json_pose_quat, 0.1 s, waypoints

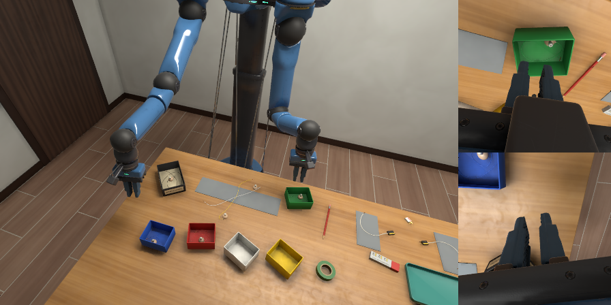R 743 -108 154, 15 2 -99, 36 -93 3, 18. L 381 419 125, 12 8 -99, -23 97 5, 17. Camera 1126 418 909, -67 -28 -69, -41 91 3
{"right": {"position": [0.743, -0.108, 0.154], "rotation": [0.003, 0.980, 0.183, 0.078], "gripper": 0.018}, "left": {"position": [0.381, 0.419, 0.125], "rotation": [0.066, -0.114, 0.991, 0.033], "gripper": 0.017}}

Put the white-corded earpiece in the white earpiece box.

{"right": {"position": [0.743, -0.109, 0.154], "rotation": [0.004, 0.980, 0.184, 0.077]}, "left": {"position": [0.393, 0.345, 0.137], "rotation": [0.082, 0.076, 0.993, 0.040]}}
